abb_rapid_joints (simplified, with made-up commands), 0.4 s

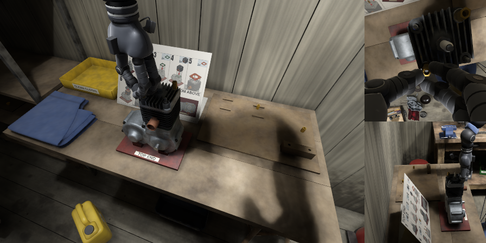R joints 136 2 -102 114 -59 37 -38, 496 215 303, 0 1 -100, -42 -91 -1, 0, tips 0 -13 176, 15 14 178, -15 3 175. Torso joints 611. Base. Camera 133 16 606, 66 14 -74, 21 -98 0
MoveAbsJ [135.5,1.6,-102.1,113.7,-59.1,36.7,-37.6], v10, fine, tool0;
g_MoveTo 0.0;
Set_thumb [0.0,-12.6,175.7];
Set_index [15.2,14.2,178.1];
Set_middle [-15.2,3.0,174.6];
Set_torso [611.1];
Set_base [0.0,0.0,0.0];

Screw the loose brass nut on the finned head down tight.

MoveAbsJ [131.5,1.8,-98.3,112.4,-65.2,35.3,8.5], v40, fine, tool0;
Set_thumb [0.0,0.3,169.8];
Set_index [15.2,0.7,173.1];
Set_middle [-15.2,0.2,173.7];
